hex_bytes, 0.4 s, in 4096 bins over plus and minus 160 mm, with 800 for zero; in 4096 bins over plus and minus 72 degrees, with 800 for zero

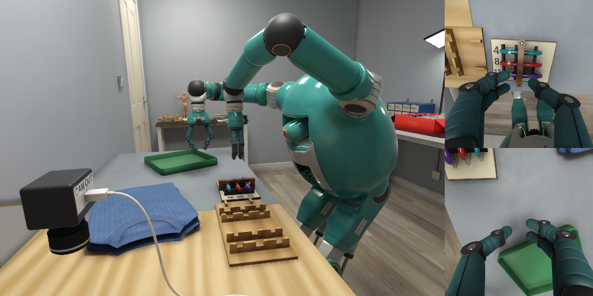R -101 231 1102, 0 100 -1, -99 0 -14, 22, tips 0 -20 146, 12 20 147, -12 19 147. L 39 225 928, 0 100 -5, -11 5 99, 28, tips 0 23 146, 12 -22 147, -12 -22 146. Base. Camera 365, -1 21 98, 100 4 0

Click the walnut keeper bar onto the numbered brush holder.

done
